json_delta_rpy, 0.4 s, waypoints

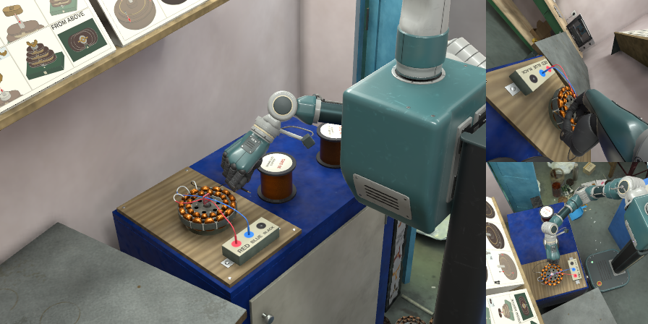R 502 -30 61, 28 19 -94, -12 98 16, 0, tips 18 39 106, 19 52 107, 7 44 67, -10 41 59, -22 41 54. Base. Camera -381 820 969, 59 -58 -56, -73 -68 -5

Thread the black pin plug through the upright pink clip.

{"arm": {"position": {"x": 58.9, "y": 38.4, "z": 15.7}, "rotation": {"roll": 5.9, "pitch": 2.2, "yaw": 12.3}, "thumb": {"thumb_x": 0.1, "thumb_y": 1.8, "thumb_z": -0.8}, "index": {"index_x": 0.2, "index_y": -1.4, "index_z": -0.7}, "middle": {"middle_x": 0.0, "middle_y": 0.2, "middle_z": 0.6}, "ring": {"ring_x": 0.0, "ring_y": 0.0, "ring_z": 1.0}, "little": {"little_x": 1.0, "little_y": 0.0, "little_z": 1.0}}, "base": {"forward": 0.0, "left": 0.1, "turn_left": 0.0}}
